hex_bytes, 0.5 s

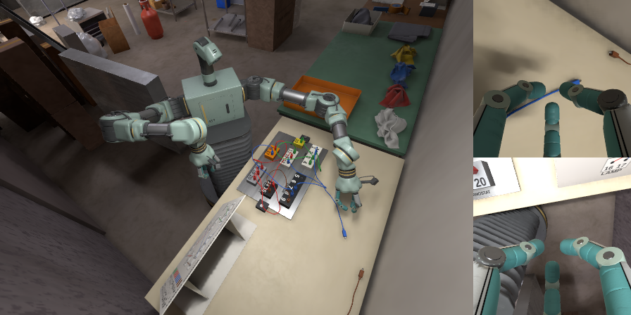R -193 719 473, 0 100 0, -96 0 -27, 23, tips 0 -19 146, 17 9 147, -17 10 147. L 383 871 352, 17 81 -56, 23 -58 -78, 19, tips 0 18 146, 15 -9 147, -15 -9 147. Base. Camera 947, -8 80 59, 99 10 0

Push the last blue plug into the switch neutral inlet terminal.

800800800800800800D728008008008008008008008008006BA8A9A137055EBAACDD2800800800800800800800800800800800800
